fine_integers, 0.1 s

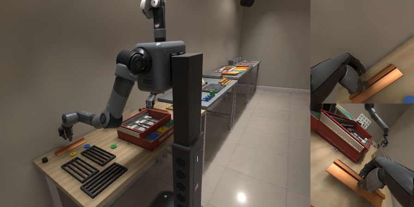R 443 -392 66, 0 10 -100, 1 100 10, 7, tips 16 38 124, 25 61 125, 6 62 124, -14 42 56. L 621 324 76, 10 0 -100, -99 3 -10, 25, tips 16 -26 123, 25 -68 125, 6 -68 124, -13 -40 67. Base. Camera -481 817 656, 55 -76 -33, -82 -57 -6
44260,-39215,6561,-230,-31372,-1513,680,1634,3809,12357,2477,6113,12487,560,6165,12438,-1353,4249,5621,62131,32412,7566,-21422,22020,-1066,2512,1636,-2607,12308,2541,-6785,12474,560,-6752,12436,-1309,-4014,6682,0,0,0

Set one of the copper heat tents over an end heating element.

43675,-37858,11445,-227,-31364,-1543,0,1931,5857,11510,2385,5001,12107,560,5251,12055,-1343,4256,5609,62052,32425,7624,-21401,22056,-1051,2481,1642,-2586,12310,2588,-6769,12402,560,-6715,12448,-1311,-4014,6692,-1,0,1
